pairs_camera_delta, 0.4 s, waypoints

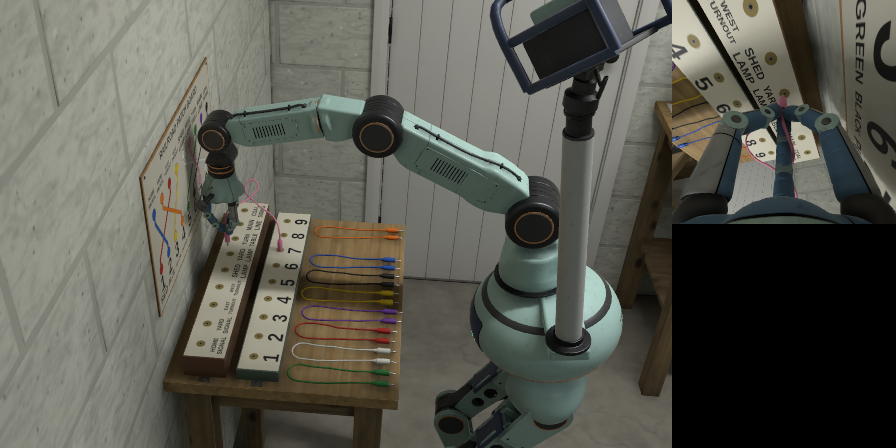R -254 6 1896, -1 81 59, -57 -49 66, 1, tips 0 -11 147, 6 5 146, -6 3 146. Base. Camera 1239, 2 -82 -57

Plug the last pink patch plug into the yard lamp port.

position x=+2 y=+18 z=+18 rotation rx=+0.0 ry=+0.3 rz=+0.4 grip=-1 thumb thumb_x=+0 thumb_y=+10 thumb_z=-5 index index_x=-2 index_y=-8 index_z=-3 middle middle_x=+1 middle_y=-4 middle_z=-1 | base forward=+0 left=+0 turn_left=+0.0
